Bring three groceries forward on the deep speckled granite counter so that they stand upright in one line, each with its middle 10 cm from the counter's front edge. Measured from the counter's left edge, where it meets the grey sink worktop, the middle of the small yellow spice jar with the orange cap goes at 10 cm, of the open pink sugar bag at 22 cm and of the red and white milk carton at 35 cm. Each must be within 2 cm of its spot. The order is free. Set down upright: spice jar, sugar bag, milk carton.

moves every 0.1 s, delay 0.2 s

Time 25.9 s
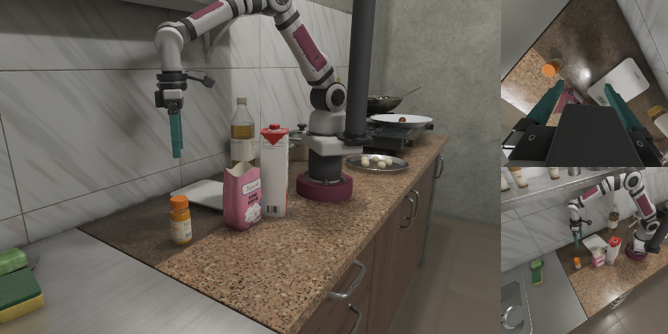C516 R459548442500600500485500599080

hold
R500503495500498499500
R501507487501496498500
R501513477501494497500
R501517468501491496500
R501520463501489494500
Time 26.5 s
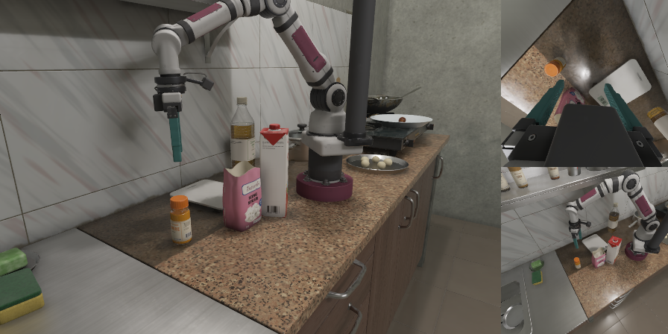C516 R460551437503600501480499598080

R502521462501489494500
R502519466500490495500
R501515473500492496500
R500510483500495498500
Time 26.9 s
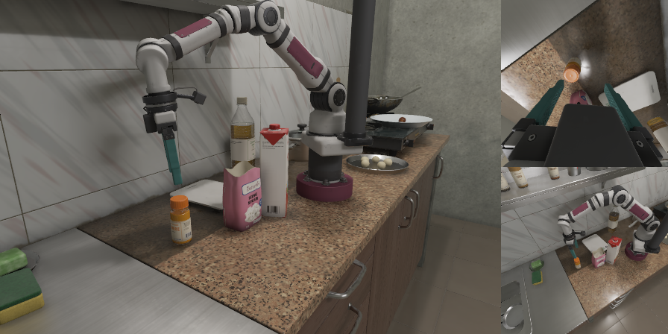C516 R461560421511599505464499593080

hold
R500501498
hold
hold
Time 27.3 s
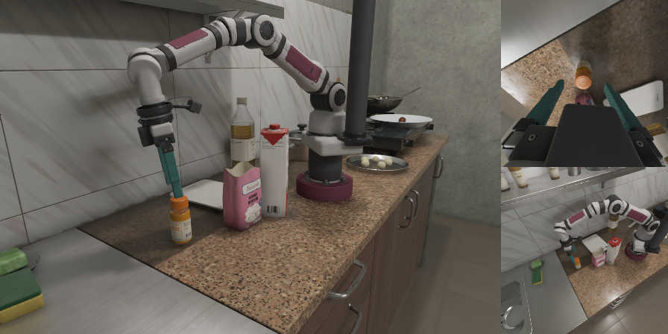C516 R462562417513599506460499592080

R500505500
R502514500
R503523500
R503529501
R504530501
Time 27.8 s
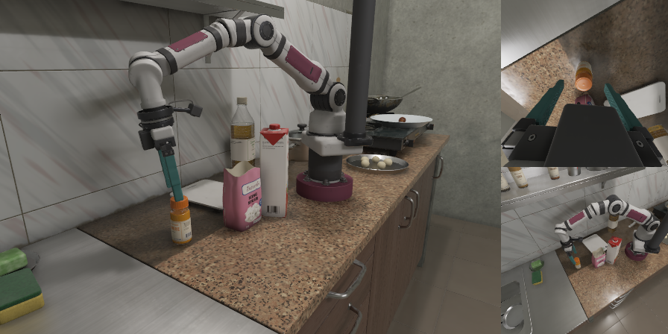C516 R462566417513599506460500592080

R504529501
R504525501
R502518501
R501511501
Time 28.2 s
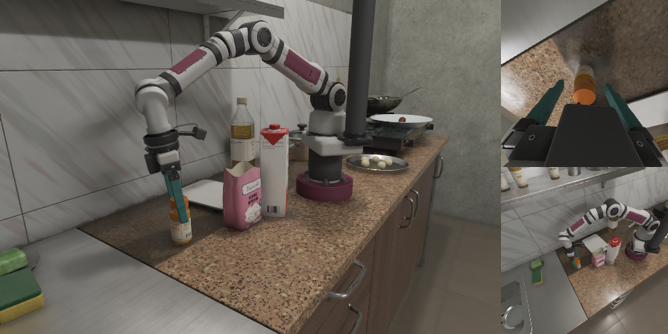C516 R464580417513599506460499592080

hold
R500501500
R500500500499500500460
R500500500500500500460
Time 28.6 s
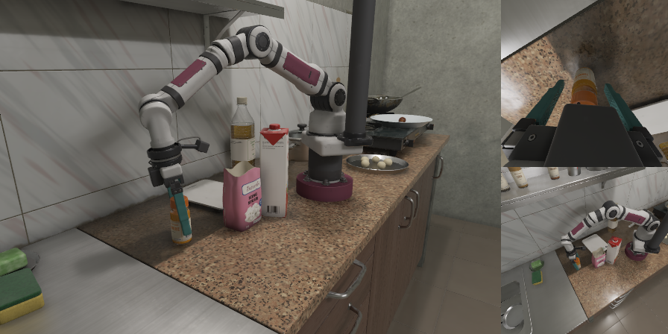C516 R464584418513599506460500592080

R500499500500500500460
R500500500500500500460
R500500500500500500460
R500500500500500500460
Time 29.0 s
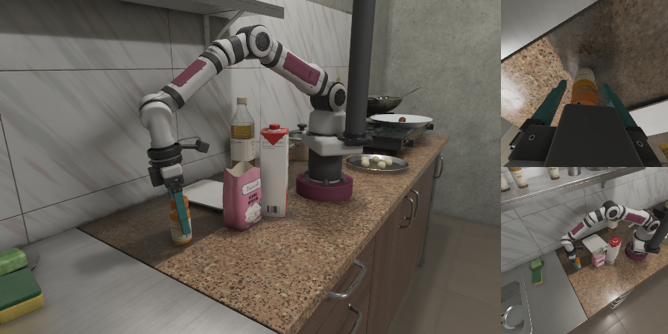C516 R464583418513599506460500592056

R500500500500500500490
R500500500500500500490
R500500500500500500490
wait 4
R500493500
R502486498
R511484490
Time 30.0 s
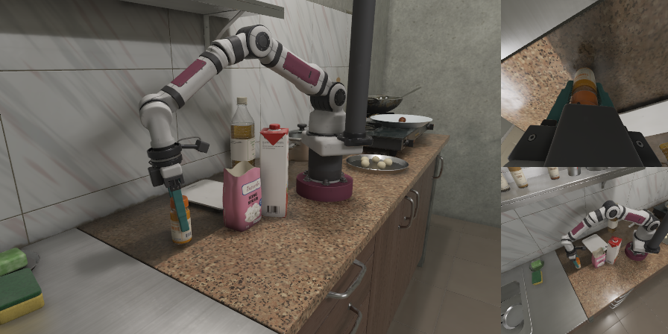C516 R464583418513599506460500592043

R522486482
R532492475
R537497469
R539499467
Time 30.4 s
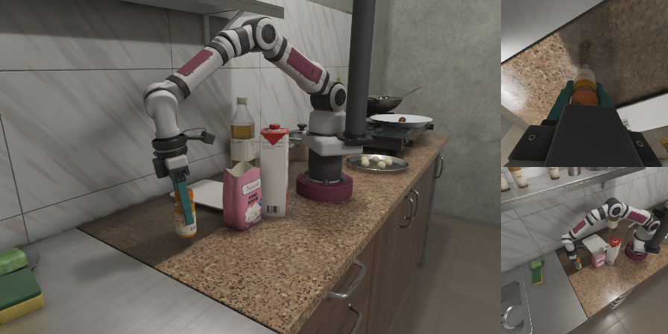C516 R471577412512599506460500592043

R540500466
R541500467
R541500467
R539500467
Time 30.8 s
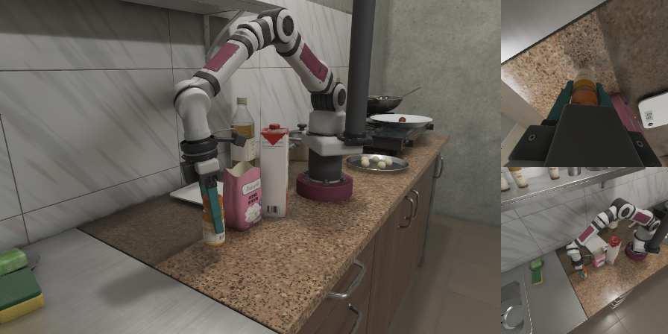C516 R489577399512599506460499592043

R536499469
R529499476
R520500483
R510500490
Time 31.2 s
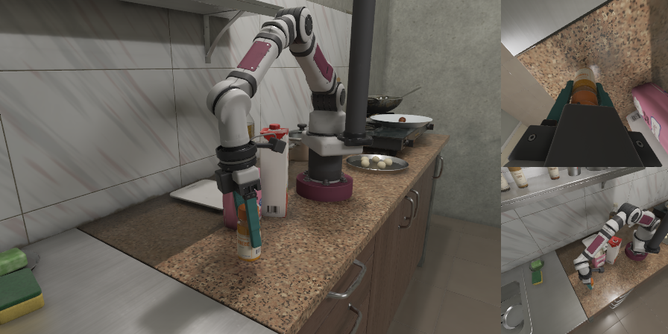C516 R506577386512599506460499592043

hold
hold
hold
R500506500
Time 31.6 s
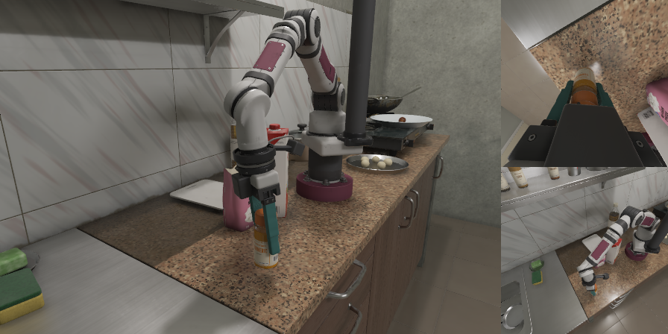C516 R510577383513599506460500592043

R500512500
R500513500
R500510500
R499507500
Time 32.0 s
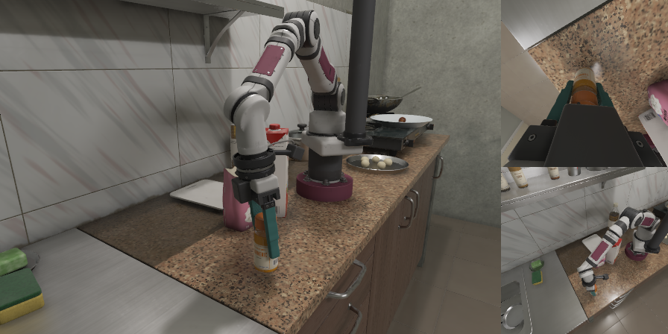C516 R510580383513599506460500592043

R499505500
hold
R500501500500500500537
hold
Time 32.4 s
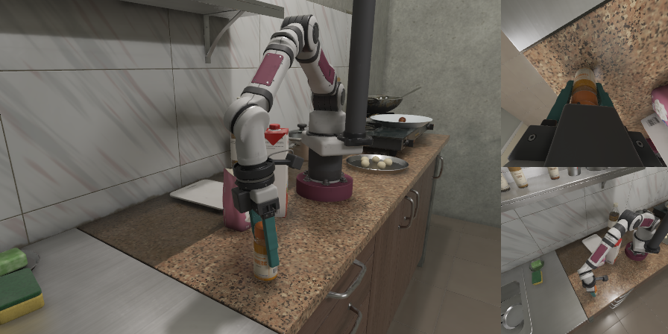C516 R510584383513599506460500592043

hold
hold
hold
hold
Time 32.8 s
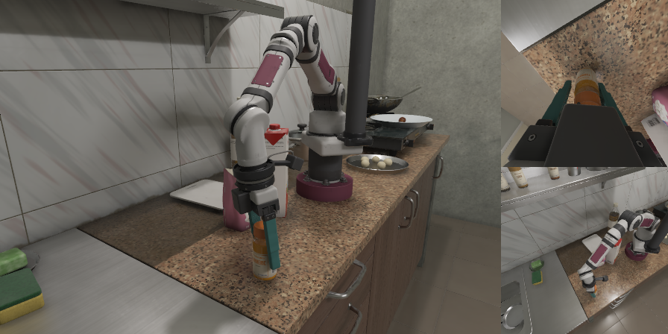C516 R510584383513599506460500592065

hold
hold
hold
R499489499
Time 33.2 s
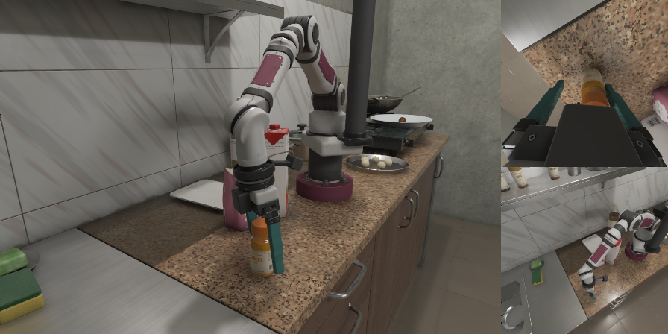C516 R510584383513599506460500592080

R497477499
R495465499
R494457500500499500500
R493458510501495499500
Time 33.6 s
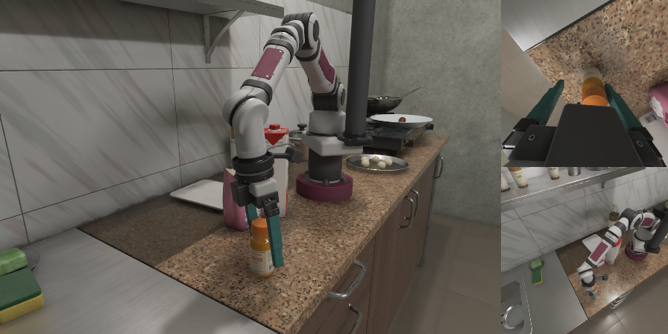C516 R509577382513599505460500592080

R491463522503491497500
R490472534504488496500
R489479542505485495500
R489483545505483495500
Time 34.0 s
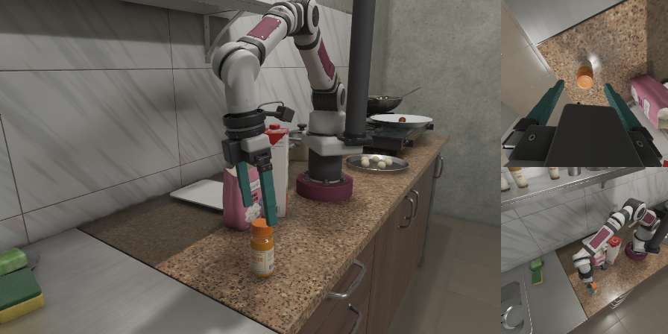C516 R505559388514599508452500588080

R490485545505483495500
R490487545506483495500
R489488545506483495500
R489492545506483495500
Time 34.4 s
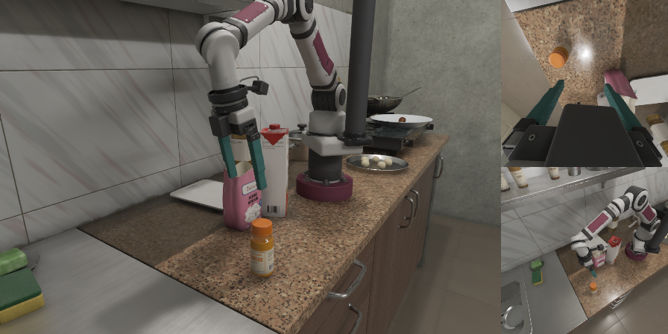C516 R499552407518597518432499573080

R490496543506484495500
R491501536505487496500
R493505527504490497500
R496504515503494498500
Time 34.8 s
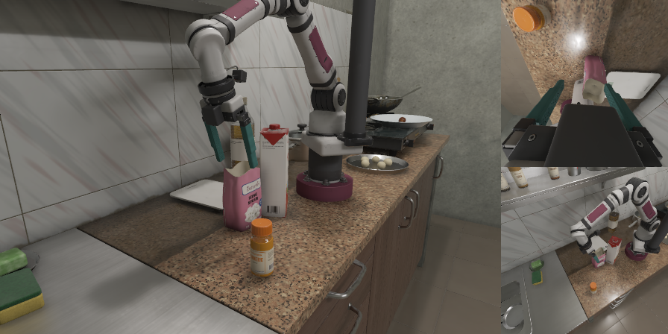C516 R494549426519594528417500555080

R499502506
hold
R500500500
R500501500
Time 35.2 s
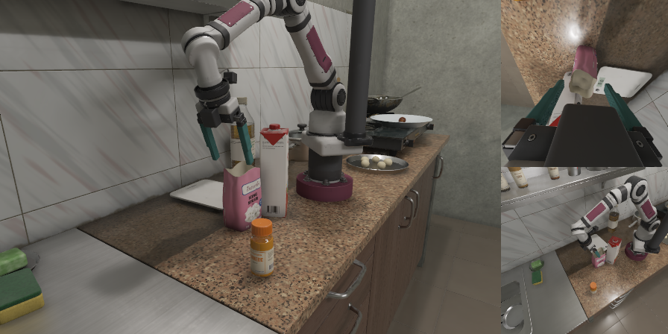C516 R492550431519593532413500549080

R502505502500504500500
R503511505500507500500
R505520508500506500500
R507527509500504500500
